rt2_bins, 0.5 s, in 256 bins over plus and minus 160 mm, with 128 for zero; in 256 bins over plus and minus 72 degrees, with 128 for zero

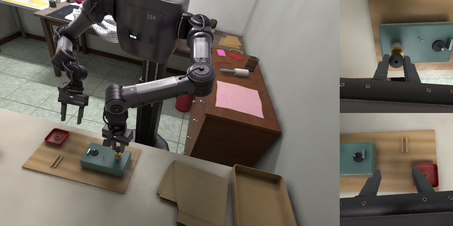R 455 -180 169, 53 10 -84, 18 -98 0, 60. L 489 66 140, -1 0 -100, 0 -100 0, 27. Camera 937 317 840, -73 -11 -67, -30 94 17

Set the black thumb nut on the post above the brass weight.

0 128 128 128 128 128 128 116 129 128 122 128 127 111 220
